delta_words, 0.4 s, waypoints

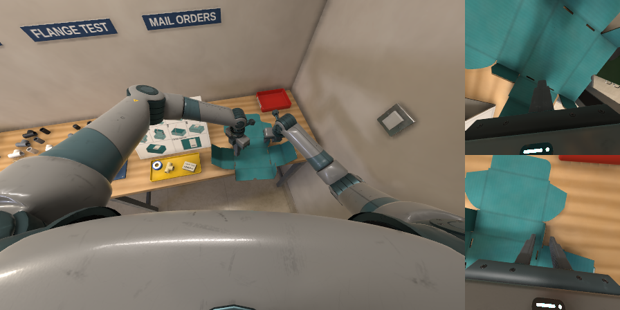R 217 779 496, -4 96 29, 99 1 11, 37. L 26 773 404, 2 99 -13, 67 -11 -74, 0. Base. Head 1 63. Camera 831, 0 89 45, 100 0 0

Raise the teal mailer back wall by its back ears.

R left 1 down 3 near 3 tipnear 24 cw 2 tipright 3 open 2 L left 21 up 3 away 11 tipnear 1 ccw 33 tipleft 4 open 30 B500500500
